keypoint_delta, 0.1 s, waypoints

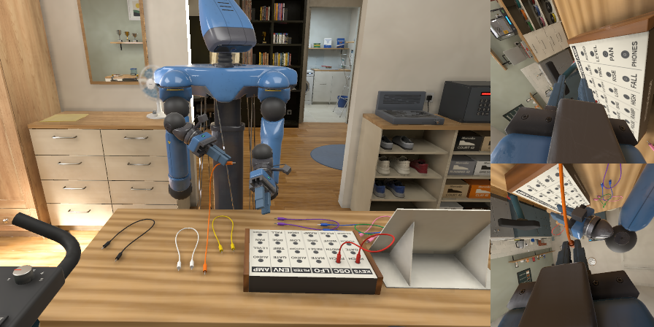R -66 367 1018, 80 48 -35, 38 4 93, 10. L 60 492 911, -2 54 -84, 53 72 45, 28. Base. Camera 1469, 0 35 94, 100 -1 0

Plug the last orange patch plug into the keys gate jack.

R461475478488493481482500461 L435477487527503509512517508 B500501500
